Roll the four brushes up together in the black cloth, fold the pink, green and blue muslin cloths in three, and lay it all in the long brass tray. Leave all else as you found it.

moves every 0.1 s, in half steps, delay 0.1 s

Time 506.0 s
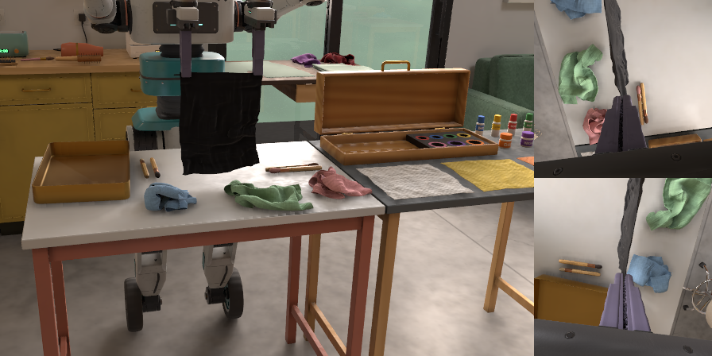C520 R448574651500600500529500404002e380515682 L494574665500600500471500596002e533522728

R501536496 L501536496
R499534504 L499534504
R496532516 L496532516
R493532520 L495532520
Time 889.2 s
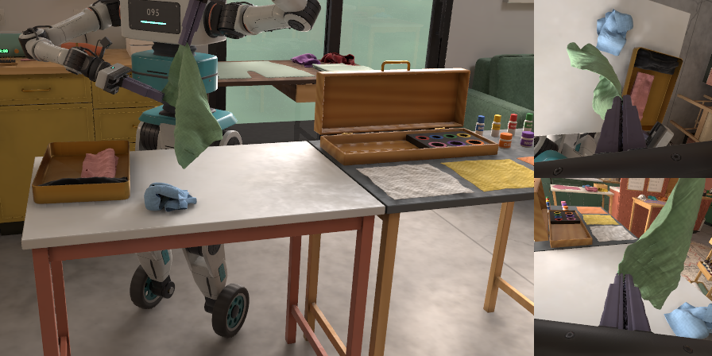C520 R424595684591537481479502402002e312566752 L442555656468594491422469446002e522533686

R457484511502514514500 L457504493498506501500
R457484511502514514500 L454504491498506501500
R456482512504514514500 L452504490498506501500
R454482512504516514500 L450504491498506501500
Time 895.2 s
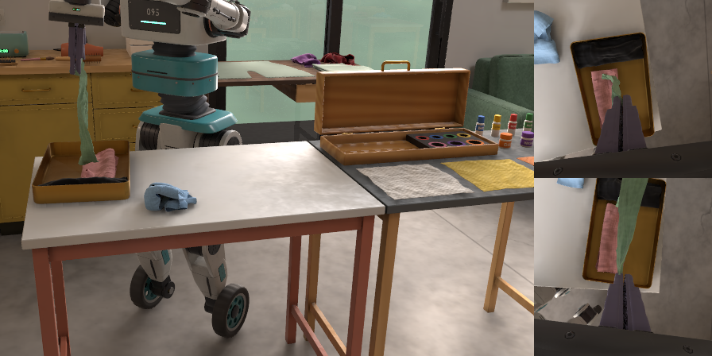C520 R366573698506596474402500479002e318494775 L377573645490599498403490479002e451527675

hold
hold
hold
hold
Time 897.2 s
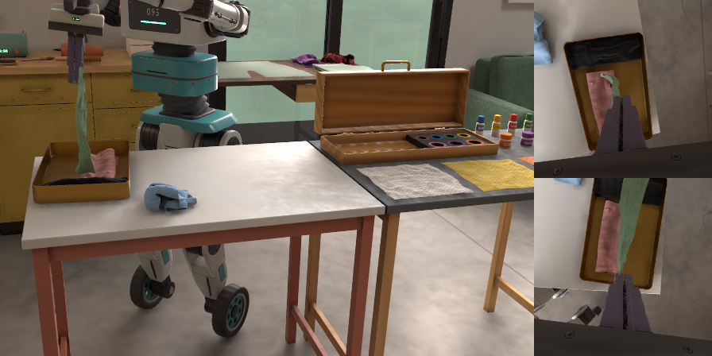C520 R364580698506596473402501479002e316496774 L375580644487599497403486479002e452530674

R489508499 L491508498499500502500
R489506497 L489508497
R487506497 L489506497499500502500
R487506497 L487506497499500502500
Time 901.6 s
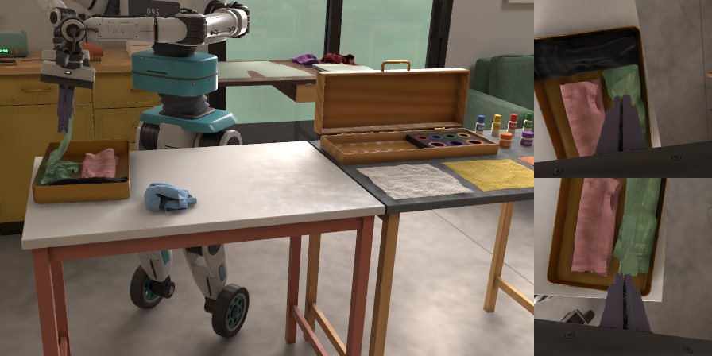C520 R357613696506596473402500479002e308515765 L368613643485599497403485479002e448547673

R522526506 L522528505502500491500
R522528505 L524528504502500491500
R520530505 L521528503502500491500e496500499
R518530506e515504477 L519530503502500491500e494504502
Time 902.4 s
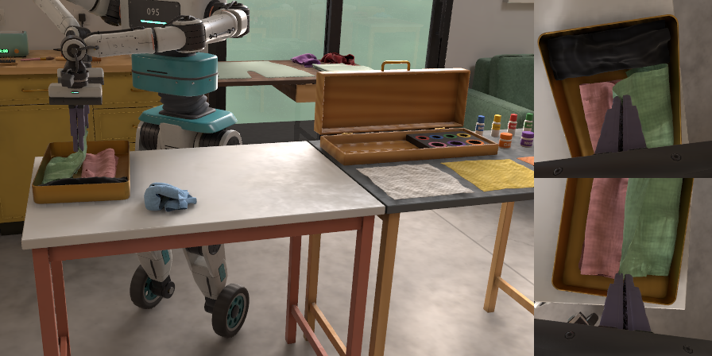C520 R365627698506596473402500479002e312520756 L377627645499600500402499478002e447552674

L504506501499500498500
hold
L500500500
R498502499 L497500497
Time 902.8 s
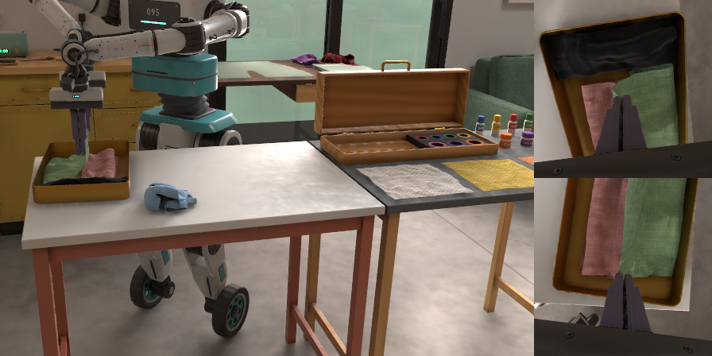C520 R366627698506596473402500479002e312521755 L377627645499600500402499478002e447552674

R484506496501500498500 L485504491499500502500
R470510496503500495500e471524522 L474510486498500507500
R463512493502500493500e462538529 L467512484498500509500
R465510495502500493500e470532527 L468510482496502507500
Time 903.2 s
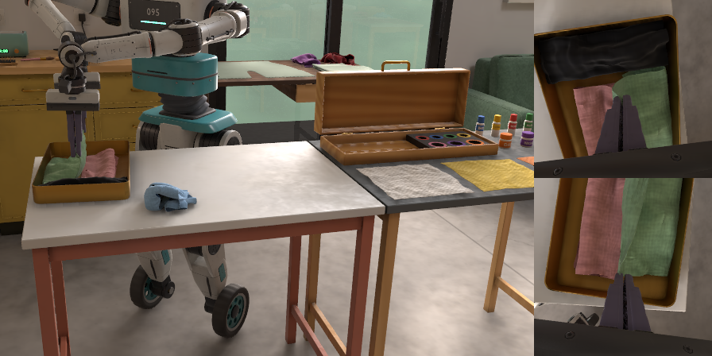C520 R360629697510596474402504478002e307526759 L372629643495600500402495478002e443554675

R479506497 L482506486497500505500
hold
hold
hold
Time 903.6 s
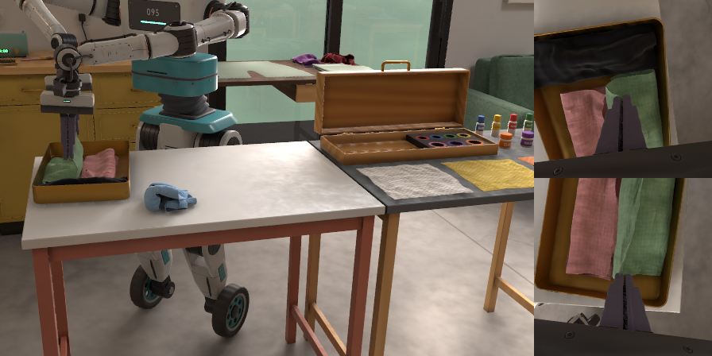C520 R358630696511596474403505478002e305528761 L370630642493600500403493479002e441554676

R481516499501500496500 L485514490497500503500
R465532493502500493500 L469530485496500509500
R461538494504500491500 L463536487495500512500
R469536494504500491500 L469534485495500512500
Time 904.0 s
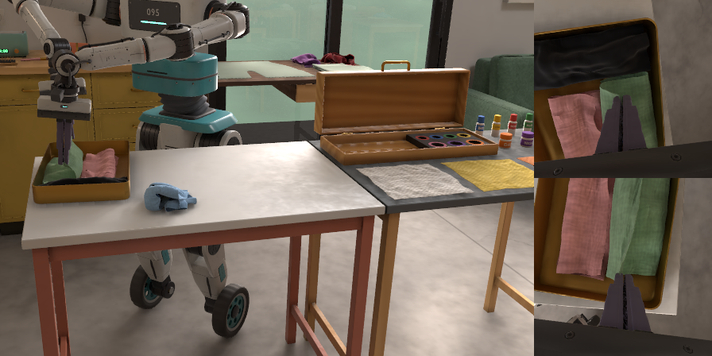C520 R352635695516596475403510478002e302533763 L364635640487599498403487479002e437558679

R474534495502500493500 L476532488494500510500
R476532496503500495500 L478532489496500507500
R479532499 L481530493497500505500
R484530500501502498500 L486528493497500505500
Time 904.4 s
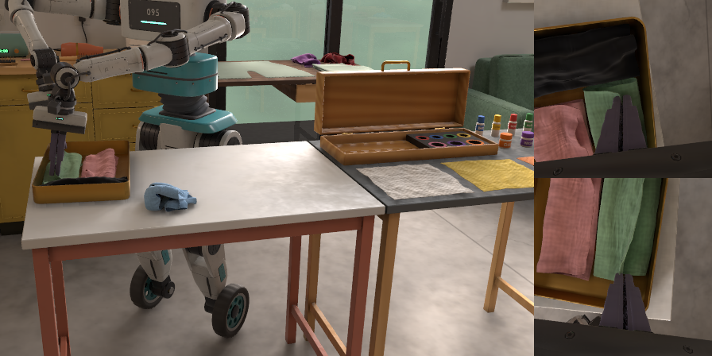C520 R347643693520595476404515478002e300539765 L359643639481598497404481479002e433562682

R487522499501502496500 L490522492496500507500
R492516500503500495500 L492516494
R496510501 L497510495499498504500
L499504496499498502500
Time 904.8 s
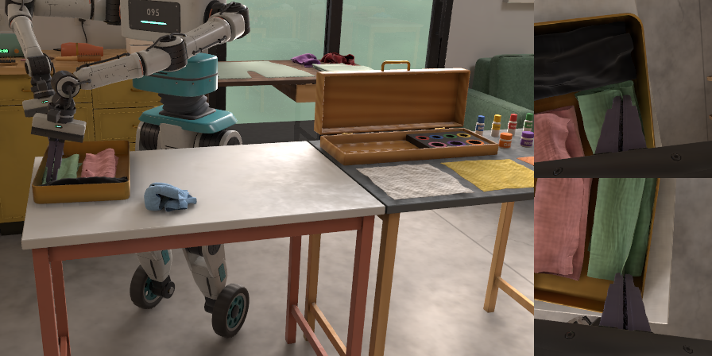C520 R345646693522595477404518479002e300543765 L357646639478597496405478479002e433565683

L501500496498500501500
hold
R499502502
hold
R499502502500500500511 L501498496498500501511
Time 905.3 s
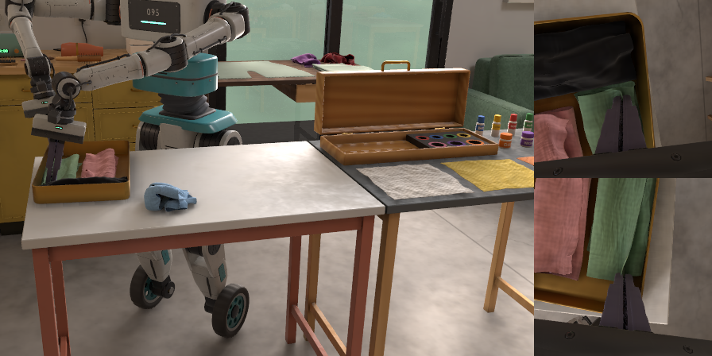C520 R345646693522595477404518479002e300543765 L357646639478597496405478479002e433565682

hold
hold
hold
R502498499
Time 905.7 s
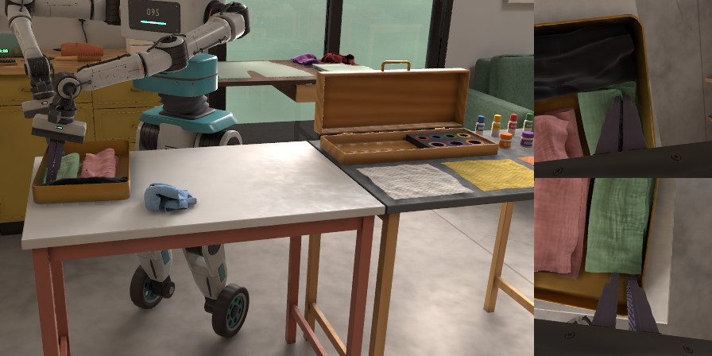C520 R345646693522595477404518479013e300543765 L357646638478597495405477479013e434565682

L500500500
hold
hold
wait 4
R500500500501500502500
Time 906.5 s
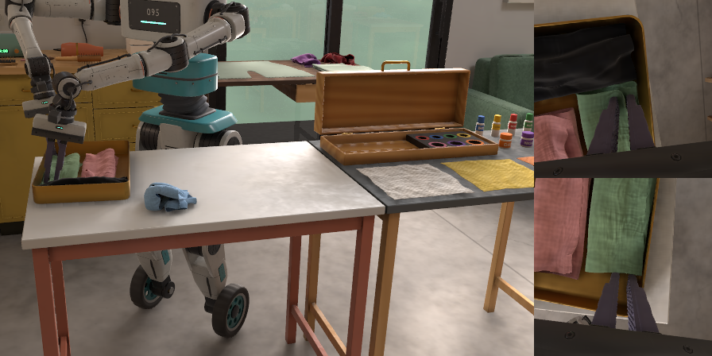C520 R345646693522595477404517479013e300543765 L357646638478597495405477479013e434565682

R500498500500500508500 L498496501
R498494501497500513500 L498492501501500502500
R498490501496500518500e508486490 L498488499
R498486501496500518500e506490492 L498486499
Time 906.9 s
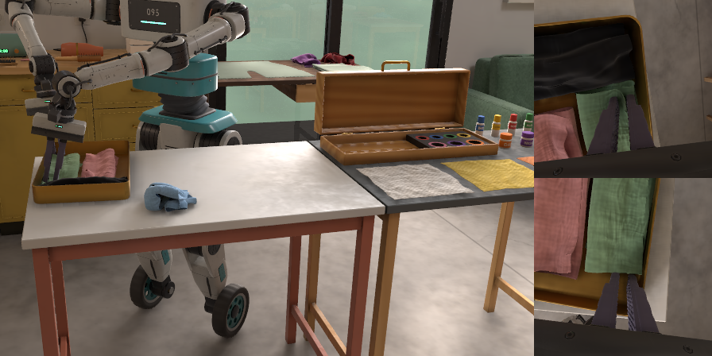C520 R345645693514596475403508479013e301540763 L357645638477597495405476479013e435564681

R498482499 L496484501501500502500
R496480499499500502500 L496482499
R496478499 L498478499
R498476501500500500504 L498474501500500500504e505480495
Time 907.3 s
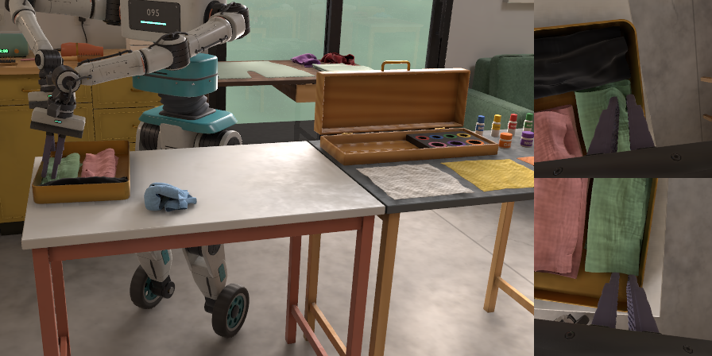C520 R344640693509596474402504479013e301538764 L356640638476597495405476479013e435563681

R500470500 L502470499e508476492
R502464499500500500508 L504466499500500500507
R506458500 L509458502
R511452503500500500503 L511452503500500500510
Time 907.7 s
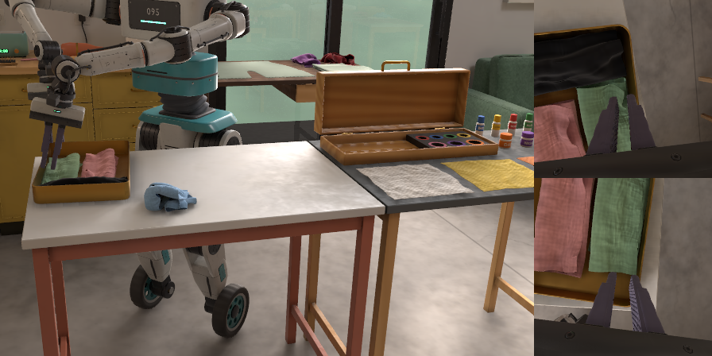C520 R345633693509596474402504479021e301534766 L357633638476597495405475479020e438558678

R515446502 L513446503
R516446504 L516446504
R509466504 L511466503
L502490501
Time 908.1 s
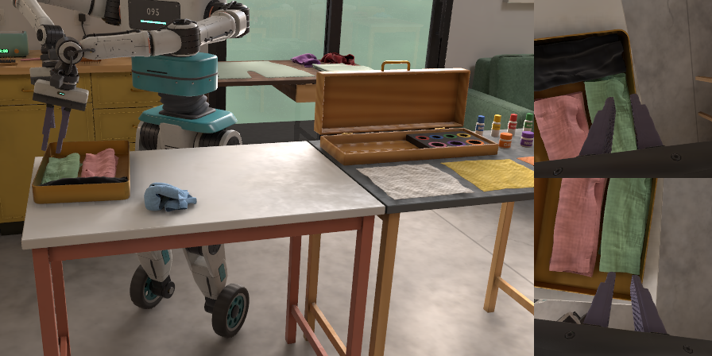C520 R348622694509596474402503479024e301529768 L360622639476597495405475479024e444553675

hold
hold
L515492502493510498500
L529484507486520495500
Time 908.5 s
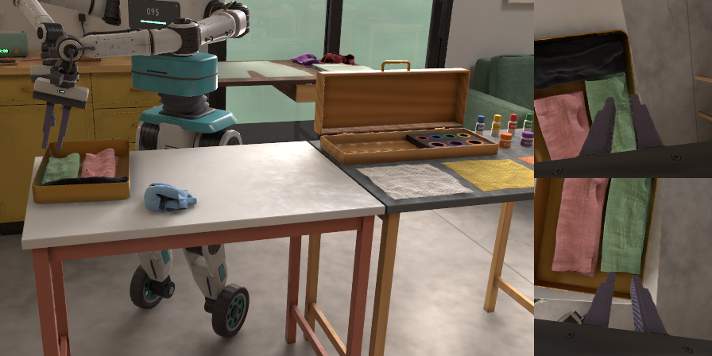C520 R348622694509596474402504479024e301529768 L361622639476597494405476483024e445552674

L535480507486524493500
L533482508486524493500e538476486
L533484506486524495500
L535486507488524495500
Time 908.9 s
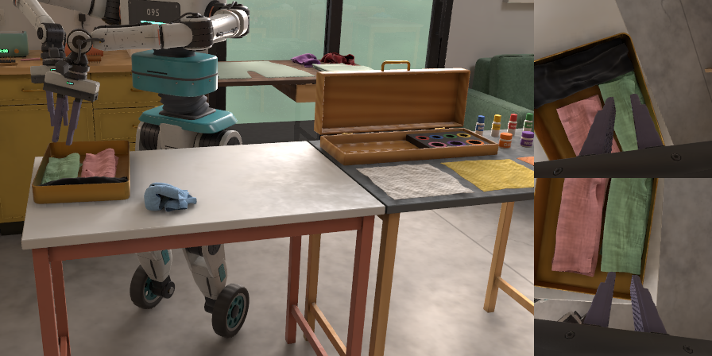C520 R348623694509596474402504479024e301529768 L368618640478597487402479503024e455548671

L535486505486522495500
L532488504486522493500
L534490503486524493500
L536492503486524493500
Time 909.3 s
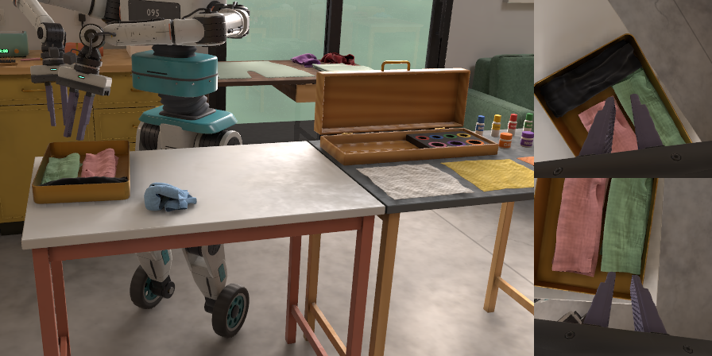C520 R348622694509596474402504479024e301529768 L377615642479596479404485525024e464545669

L536492503486522495500
L533492501486522495500
L533494501488524493500
L535496501488524493500
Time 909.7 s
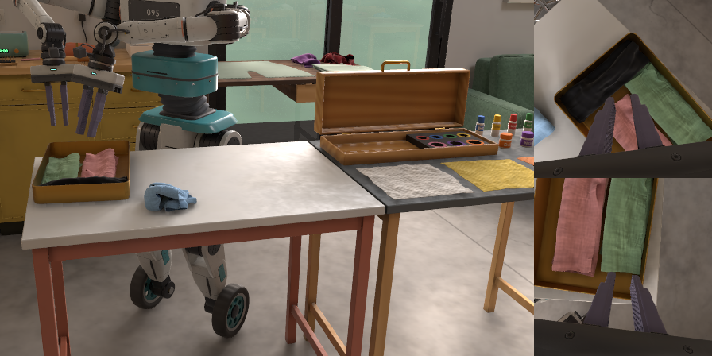C520 R348622694509596474402504479024e301529768 L385613642479594472410492543024e472543669

L535498501486522495500
L535498501486522495503e538486502
L535498501486524493500e540486504
L535498499486524493500
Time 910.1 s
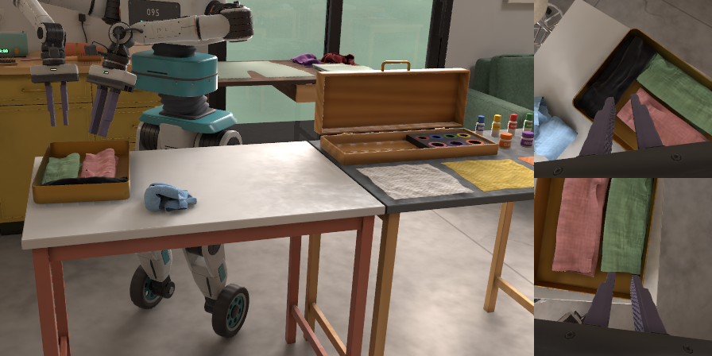C520 R348622694509596474402504479024e301529768 L392613642477591467418500557027e481541669

L535502499484520488500
L537502498483518482500
L537502498482518480500
L536506497482518480500
